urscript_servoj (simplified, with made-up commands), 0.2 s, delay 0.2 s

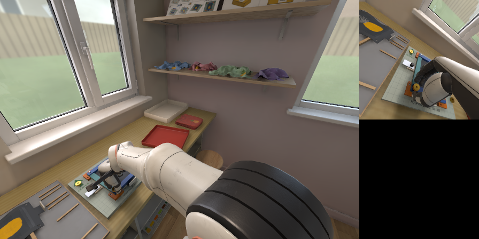R joints 0 -15 135 5 27 -24, 511 39 867, -1 0 -100, 99 13 0, 30, tips 21 41 177, 34 92 178, 8 92 178, -14 57 94, -31 56 84. Torso joints 359. Base. Camera 7 95 1452, 64 -59 -49, -68 -73 0
servoj([0.0027, -0.2566, 2.3556, 0.0880, 0.4795, -0.4202])
rq_move(199)
set_thumb([0.021, 0.041, 0.177])
set_index([0.034, 0.092, 0.178])
set_middle([0.008, 0.092, 0.178])
set_ring([-0.014, 0.057, 0.094])
set_little([-0.031, 0.056, 0.084])
set_torso([0.359])
set_base([0.000, 0.000, 0.0000])

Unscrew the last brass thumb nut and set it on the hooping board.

servoj([-0.1091, -0.2702, 2.3679, -0.4590, 0.4994, 0.3627])
set_little([-0.030, 0.056, 0.084])
